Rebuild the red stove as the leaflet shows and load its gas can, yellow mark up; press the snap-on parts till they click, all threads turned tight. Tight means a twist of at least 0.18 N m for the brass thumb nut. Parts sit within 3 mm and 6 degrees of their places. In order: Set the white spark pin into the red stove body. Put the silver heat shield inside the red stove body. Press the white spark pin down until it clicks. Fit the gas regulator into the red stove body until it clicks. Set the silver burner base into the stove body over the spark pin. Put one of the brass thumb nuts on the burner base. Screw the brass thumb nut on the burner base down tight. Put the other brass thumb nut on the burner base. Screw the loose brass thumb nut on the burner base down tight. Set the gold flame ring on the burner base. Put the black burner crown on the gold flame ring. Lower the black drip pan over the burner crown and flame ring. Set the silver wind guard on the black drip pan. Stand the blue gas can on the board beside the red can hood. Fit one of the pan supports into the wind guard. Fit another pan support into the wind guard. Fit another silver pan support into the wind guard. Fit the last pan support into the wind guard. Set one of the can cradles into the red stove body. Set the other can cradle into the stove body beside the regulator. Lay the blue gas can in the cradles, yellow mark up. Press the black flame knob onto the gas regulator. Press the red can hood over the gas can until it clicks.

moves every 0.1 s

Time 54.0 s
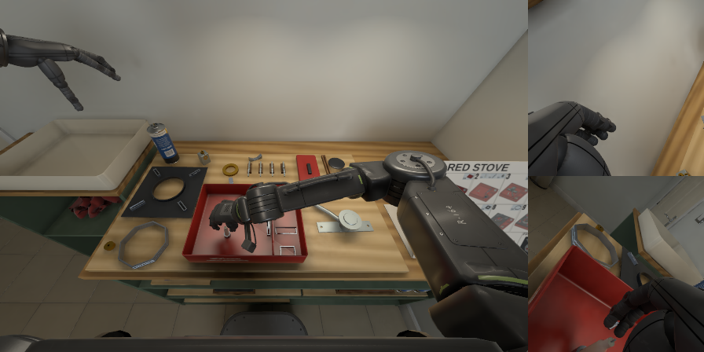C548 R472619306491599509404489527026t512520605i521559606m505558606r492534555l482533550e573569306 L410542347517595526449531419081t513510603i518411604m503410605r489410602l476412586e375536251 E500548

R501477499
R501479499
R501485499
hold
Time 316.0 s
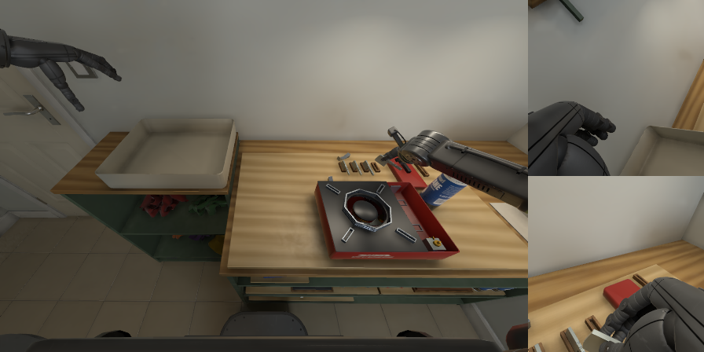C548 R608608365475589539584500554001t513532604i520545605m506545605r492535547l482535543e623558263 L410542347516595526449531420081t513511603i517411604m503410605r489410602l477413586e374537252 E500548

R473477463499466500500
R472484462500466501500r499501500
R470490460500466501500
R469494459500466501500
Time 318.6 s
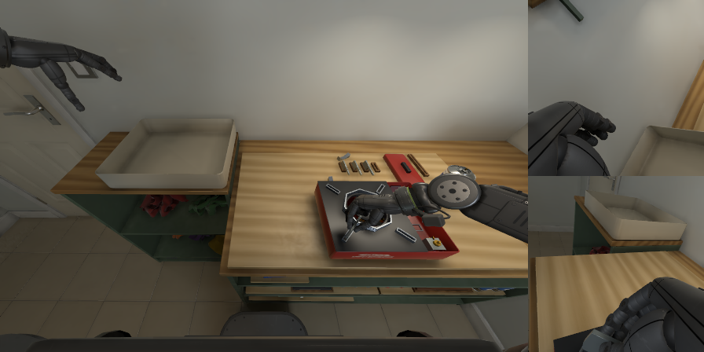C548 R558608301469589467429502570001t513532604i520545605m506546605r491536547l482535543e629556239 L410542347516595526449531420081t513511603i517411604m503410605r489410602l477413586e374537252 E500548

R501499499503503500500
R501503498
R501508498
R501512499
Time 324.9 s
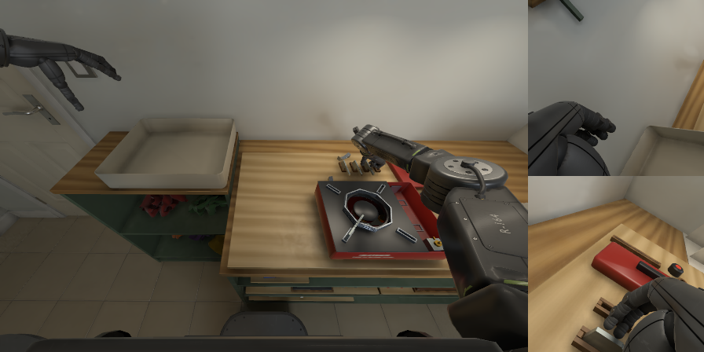C548 R609632382501597524600499499021t512522604i520556605m505556605r491534556l482533550e590566299 L411542347516595526449531420081t513511603i517411604m503410605r489410602l477413586e374537252 E500548

hold
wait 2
Rt500503500i500497500m500497500
Rt500505500i500495500m500495500
Rt500505500i500495500m500495500
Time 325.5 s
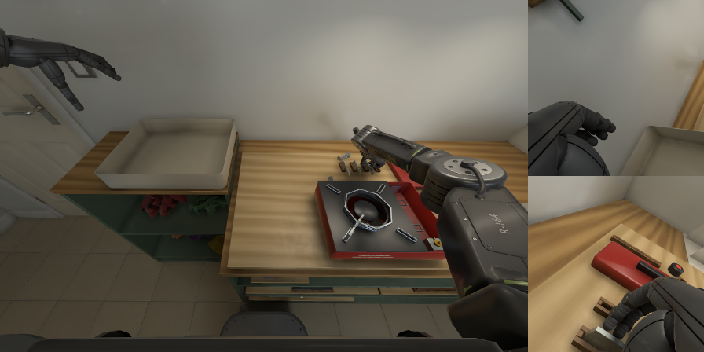C548 R609632382501597524600499499017t512524605i520554605m505554605r491534556l482533550e590567299 L410542347516595526449531420081t513511603i517411604m503410605r489410602l477413586e374537252 E500548

Rt500505500i500494500m500494500
Rt500505500i500494500m500495500
Ri500494500m500494500
Rt500505500i500494500m500494500
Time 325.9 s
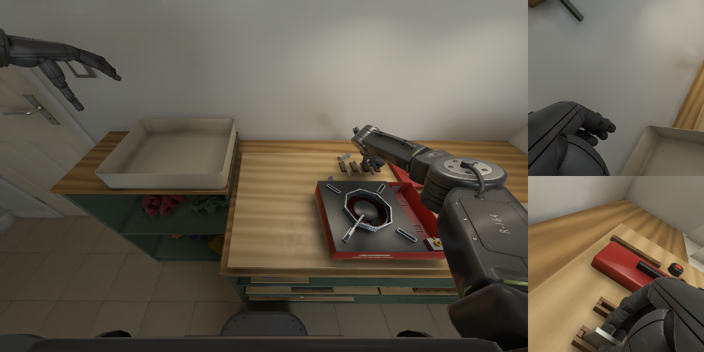C548 R609632382501597524600499499005t513530605i520547606m505548606r491534556l482533550e590567299 L411542347516595526449531420081t513511603i517411604m503410605r489410602l477413586e374537252 E500548

Rt500505500i500494500m500494500
Rt500503499i499498499m500499499
Rt501508497i499497498m499497497r500500499l500500499
Rt501512495i498495497m499496496r500500497l500500498
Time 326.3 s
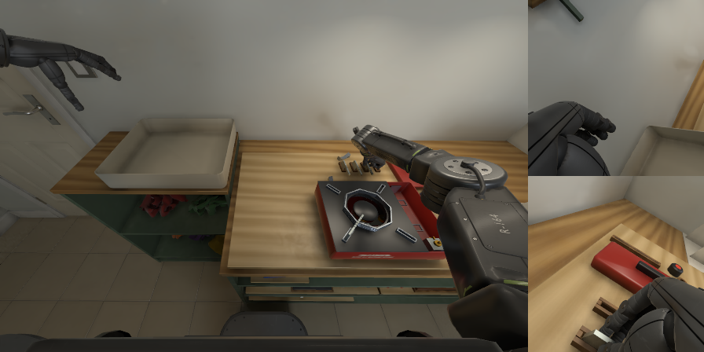C548 R609632382501597524600499499002t512531605i520545606m506546606r491533556l482533550e590567299 L410542347516595526449531420081t513511603i517411604m503410605r489410602l477413586e374537252 E500548

Rt502513495m499495497
Ri498493498m500494498l501500498
Rr500500498l501500498
Rt501511496r500500498
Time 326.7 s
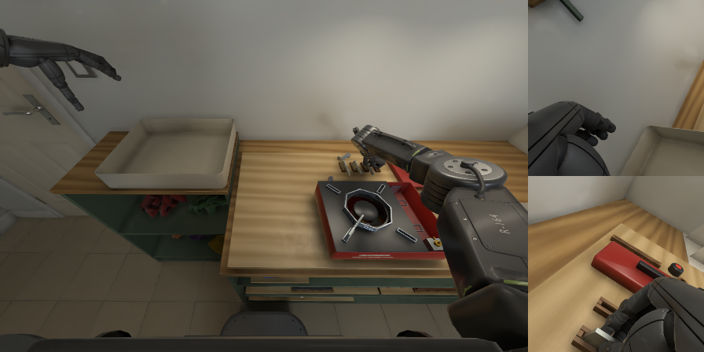C548 R609632382501597524600499499001t513532604i520545606m506546606r492533552l483533547e590567299 L411542347516595526449531420081t513511603i517411604m503410605r489410602l477413586e374537252 E500548

Ri499493497m499494497r500500498l500500498
hold
Rr500500498l500500498
hold
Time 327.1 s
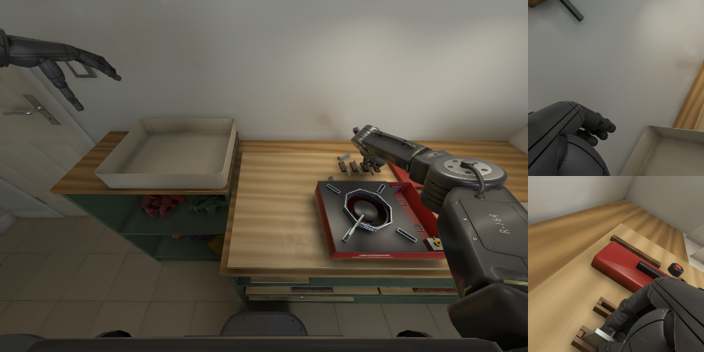C548 R609632382501597524600499499001t512532604i520545605m505545605r492533550l482533545e590567299 L410542347516595526449531420081t513511603i517411604m503410605r489410602l477413586e374537252 E500548

R500495498
R500487498r500501498l500501498
R500479499
R500474499
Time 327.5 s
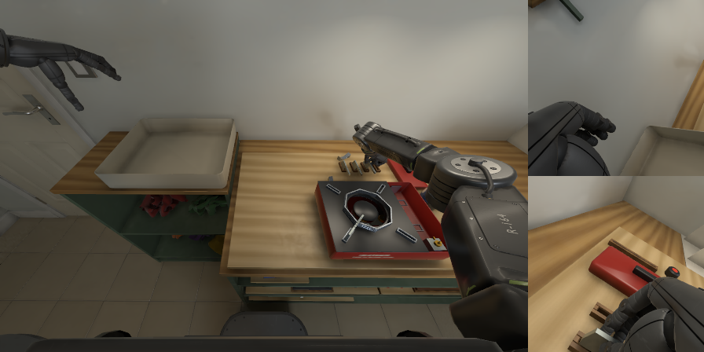C548 R609627382501597524600499499000t512532604i520545605m505545605r492534548l482534543e592565298 L411542347516595526449531420081t513511603i517411604m503410605r489410602l477413586e374537252 E500548

R500467499e505481499
R500460498e506475499
R500451498r500501499l500501500e506466499
R500446498e502461499
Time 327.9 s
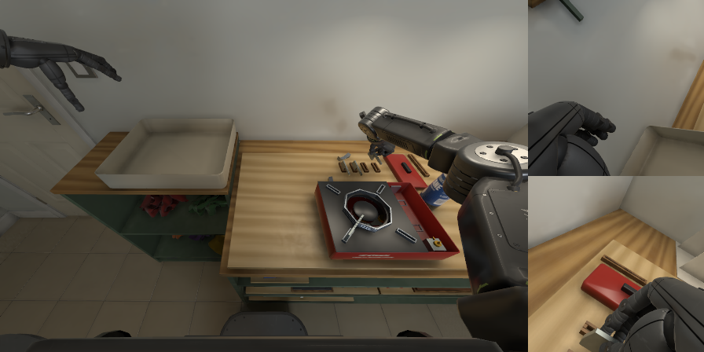C548 R609616382501597524600499499000t512532604i520545605m505545605r492534548l482534543e594557297 L411542347516595526449531420081t513511603i517411604m503410605r489410602l477413586e374538252 E500548

R500448498500500500500e499460499
R501455498e497467499
R501468499e495477501
R501483499r500501500
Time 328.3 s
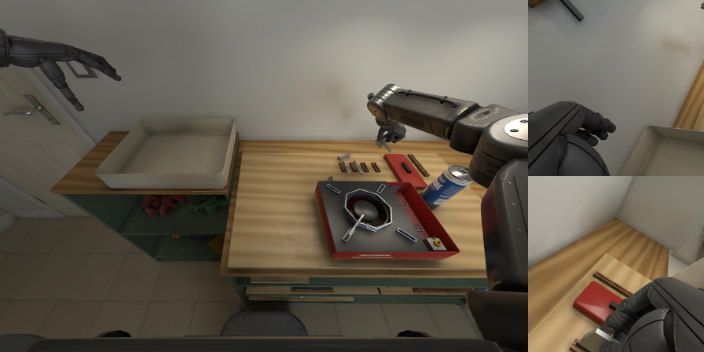C548 R609600382501597524600499499000t512532604i520545605m505545605r492535547l482535543e595545297 L411542347516595526449531420081t513511603i517411604m503410605r489410602l477413586e374537252 E500548

hold
R500498499
hold
hold
B500498500
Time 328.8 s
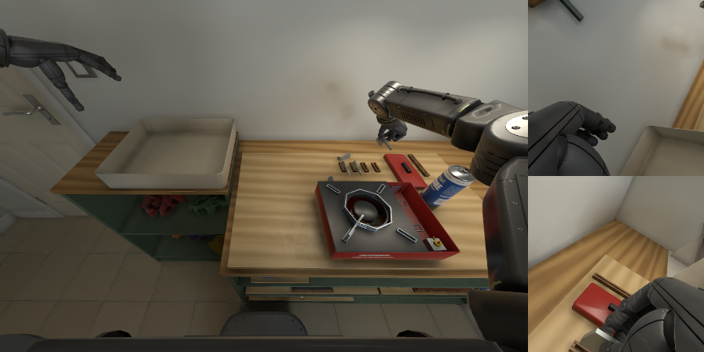C548 R609599382501597524600499499000t512532604i520545605m505545605r492536547l482535543e594543297 L411542347516595526449531420081t513511603i517411604m503410605r489410602l477413586e374537252 E500548

B500493500
B500485500
B500477500
B500470499
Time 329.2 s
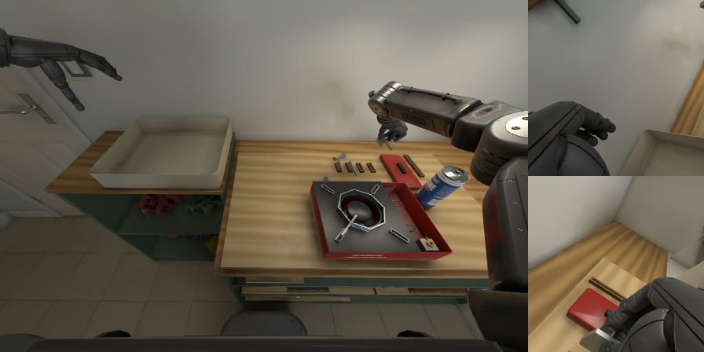C548 R610598382501597524600499499000t512532604i520545605m505545605r492536547l482535543e594543297 L411542347517595526449531420081t513511603i517411604m503410605r489410602l477413586e374537252 E500548

B500463499
B500456499
B500449499
B500444499
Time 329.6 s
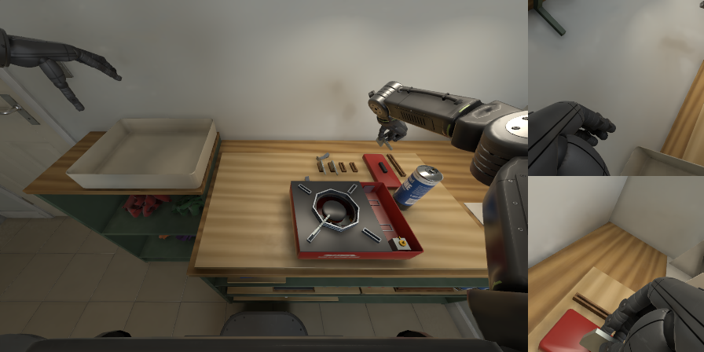C548 R610599382501597524600499499000t512532604i520545605m505545605r492536547l482535543e595543297 L411542347516595526449531420081t513511603i517411604m503410605r489410602l477413586e375537252 E500548

B500440499
B499436499
B499433499
B500430499
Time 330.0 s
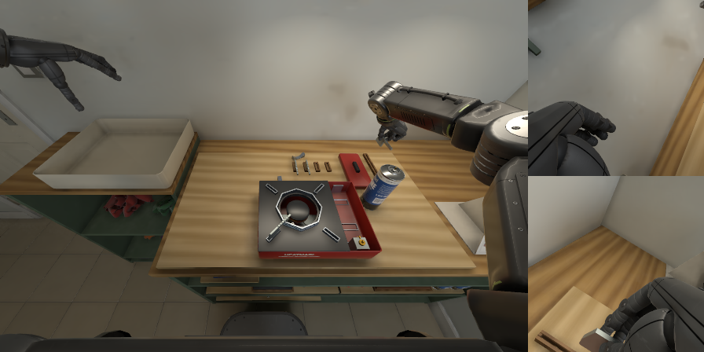C548 R609599382501597524600499499000t512532604i520545605m505545605r492536547l482535543e591543297 L411542347516595526449531420081t513511603i517411604m503410605r489410602l477413586e371537252 E500548

B500429499
B500428499
B500429498
B500430498
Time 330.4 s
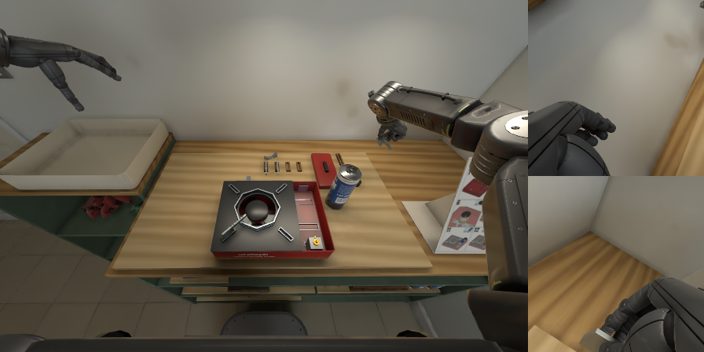C548 R609599382501597524600499499000t512532604i520545605m505545605r492536547l482535543e590543297 L410542347516595526449531420081t513511603i517411604m503410605r489410602l477413586e370537251 E500548

R500499498 B499432499
B499435499
B500439499
B500444499
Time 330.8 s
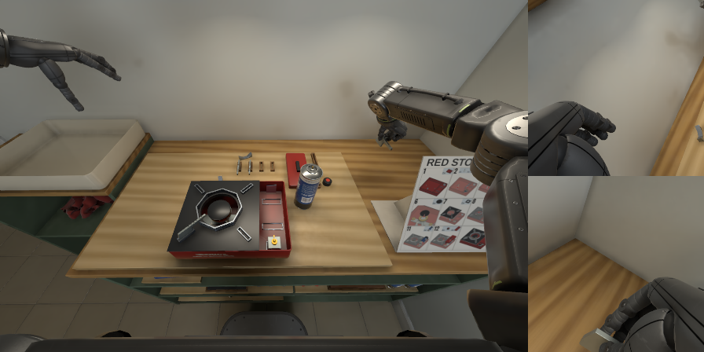C548 R609599382501597524600499499000t512532604i520545605m505545605r492536547l482535543e591543297 L410542347516595526449531420081t513511603i517411604m503410605r489410602l477413586e370537252 E500548

B500449499
B500455499
B500461499
B500468500
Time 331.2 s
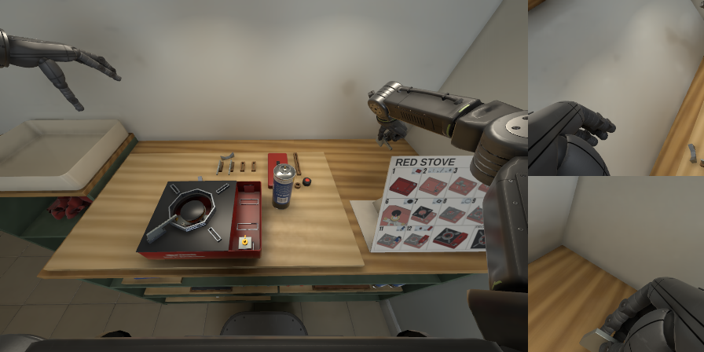C548 R609599382501597524600499499000t512532604i520545605m505545605r492536547l482535543e592543297 L410542347516595526449531420081t513511603i517411604m503410605r489410602l477413586e372537252 E500548

B500475500
B500483500
B500491500
hold
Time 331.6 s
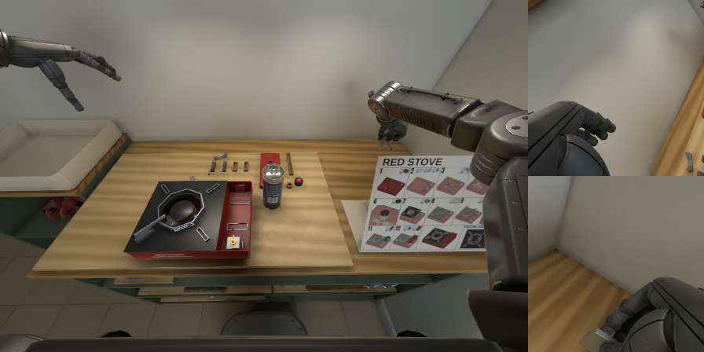C548 R609599382501597524600500499000t512532604i520545605m505545605r492536547l482535543e593543297 L410542347516595526449531420081t513511603i517411604m503410605r489410602l477413586e373537252 E500548

hold
hold
hold
hold
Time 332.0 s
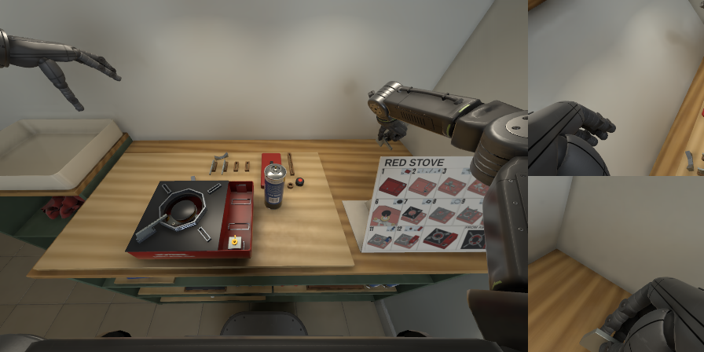C548 R609599382501597524600499499000t512532604i520545605m505545605r492536547l482535543e595543297 L411542347516595526449531420081t513511603i517411604m503410605r489410602l477413586e375537252 E500548

hold
hold
hold
R489496493500492500500i498493497m500494497
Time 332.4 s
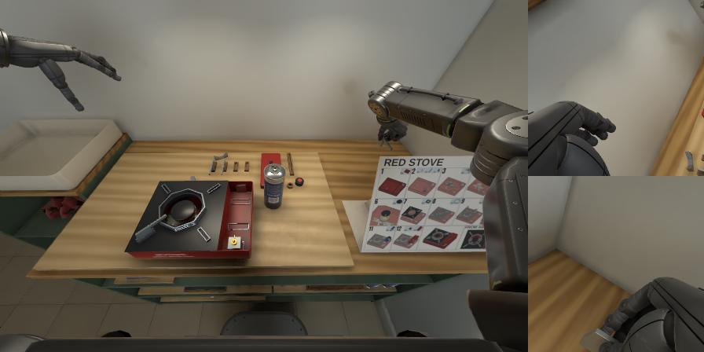C548 R609599382501597524600499500000t512532604i520545605m505545605r492536547l482535543e594543297 L411542347516595526449531420081t513511603i517411604m503410605r489410602l477413586e374537252 E500548

R478493486500483500500
R467489479500474500500
R461487475500469501500
R458487474500467501500
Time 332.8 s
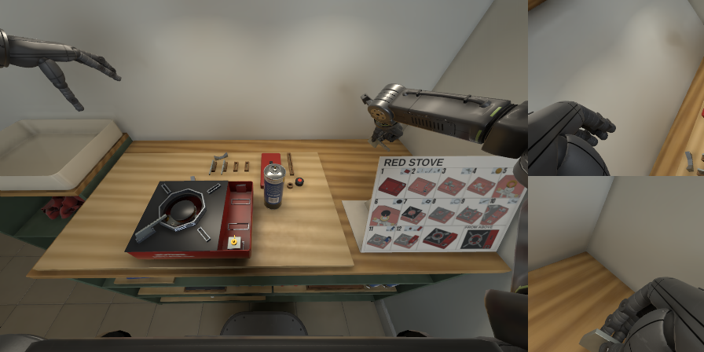C548 R598595376494597523596499529000t512532604i520544605m506545605r492536547l482535543e603539290 L410542347516595526449531420081t513511603i517411604m503410605r489410602l477413586e374537252 E500548

R456487474500466501500e522490475
R456487475499466501500
R456487475499465501500
R456487474499465501500
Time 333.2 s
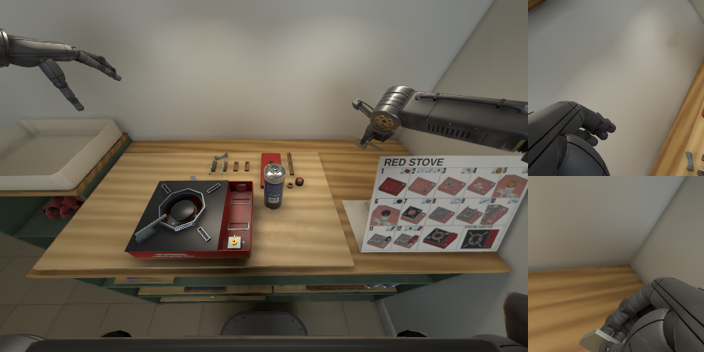C548 R582591368485597519577499564000t512532604i520544605m506545605r492536547l482535543e610536281 L410542347516595526449531420081t513511603i517411604m503410605r489410602l477413586e374537252 E500548

R456487474500465501500
R456488474499466501500e510498486
R455488475499466500500e506496490
R455491475499466500500e504496493
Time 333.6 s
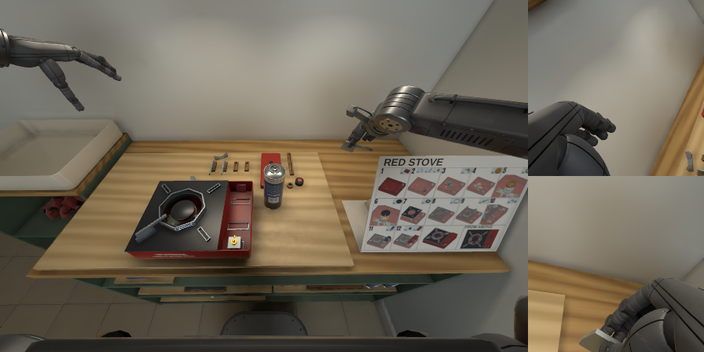C548 R567588359479597511545500589000t512532604i520544605m506545605r492536547l482535543e614536276 L411542347516595526449531420081t513511603i517411604m503410605r489410602l477413586e374537252 E500548

R454493475500465501500e503499495
R455495475500465501500e502499497
R455497475499465501500
R454498475499466501500
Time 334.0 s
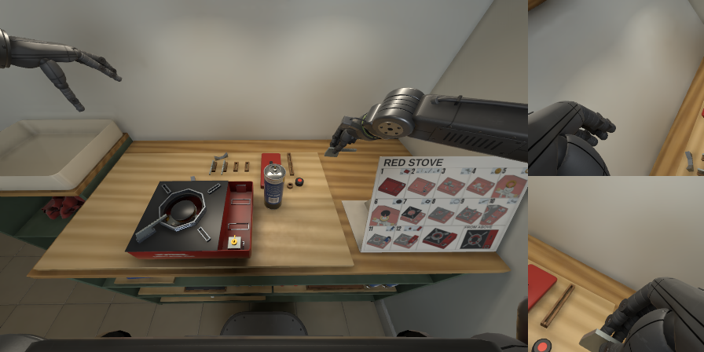C548 R551587351477597501506500600000t512532604i520544605m506545605r492536547l482535543e615536274 L411542347516595526449531420081t513511603i517411604m503410605r489410602l477413586e374537252 E500548

R453499474499466501500
R453499475500466500500
R453499474500465500500
R453499475499465501500e487497516
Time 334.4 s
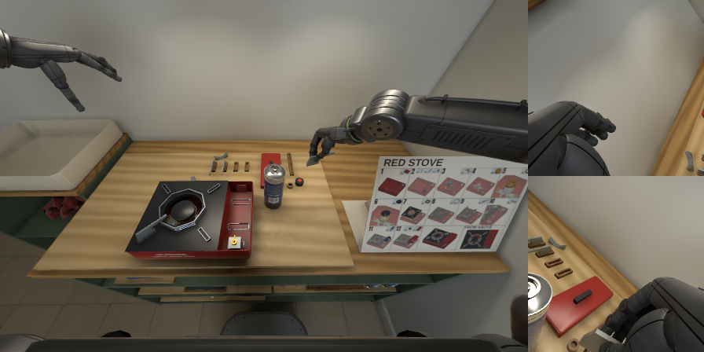C548 R535587342479597491467501594000t512532604i520544605m506545605r492536547l482535543e613536278 L411542347516595526449531420081t513511603i517411604m503410605r489410602l477413586e374537252 E500548

R454499474499465501500
R454499475499466501500
R453499474500466501500
R453500475500466500500
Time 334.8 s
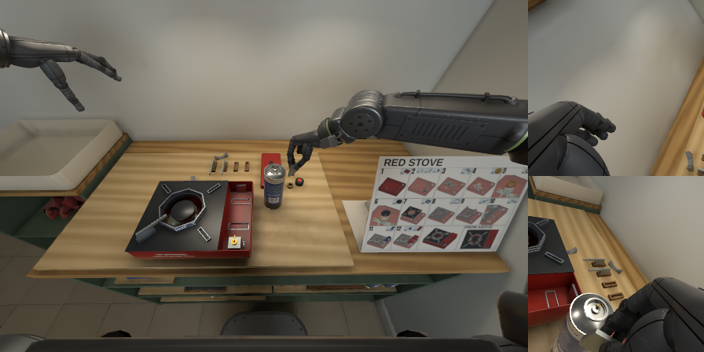C548 R519586334484597483432502574000t512532604i520544605m506545605r492536547l482535543e607535284 L411542347516595526449531420081t513511603i517411604m503410605r489410602l477413586e374537252 E500548

R453500474500465500500t503511496
R453502474500465500500e469508529
R453504474499466501500e466510529
R454506474499466501500e462511529
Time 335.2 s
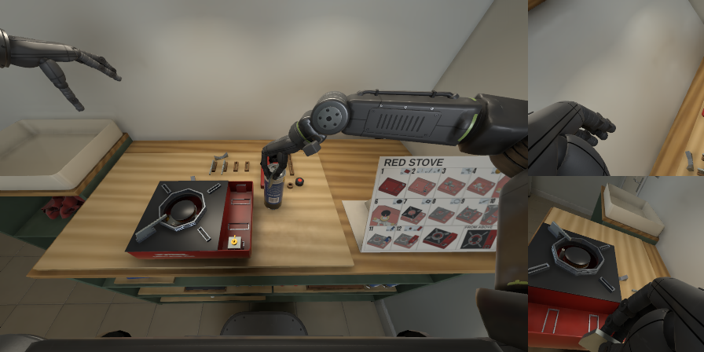C548 R503587325493597478409502540001t513532604i520544605m506545605r492536547l482535543e597537294 L411542347516595526449531420081t513511603i517411604m503410605r489410602l477413586e374537252 E500548

R454508474499466501500
R455511474500466501500
R455513474500466500500
R455514474500466500500
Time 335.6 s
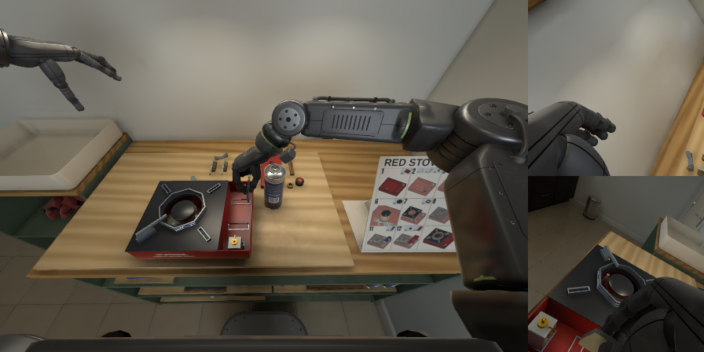C548 R488591317503597476400503501001t513532604i520544605m506545605r492536547l482535543e582543303 L411542347516595526449531420081t513511603i517411604m503410605r489410602l477413586e374537252 E500548

R455514474500466500500
R456514474500467501500e440519516
R456514474500467501500e438516511
R457514474501467501500
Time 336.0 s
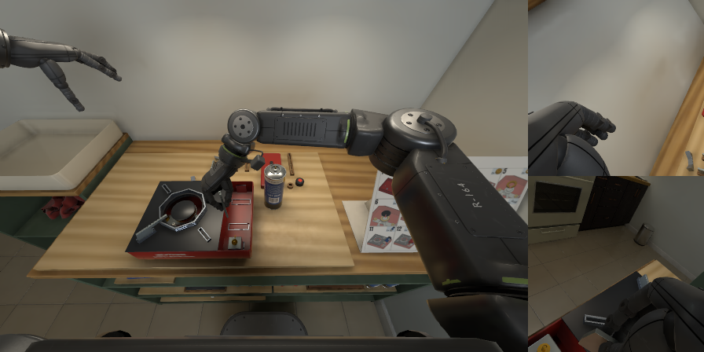C548 R472597309512597479408503461001t513532604i520544605m506545605r492536547l482535543e562549310 L411542347516595526449531420081t513511603i517411604m503410605r489410602l477413586e375537252 E500548

R457514474501467500500
R461516476501470500500
R467519480500474500500
R479524486500483500500
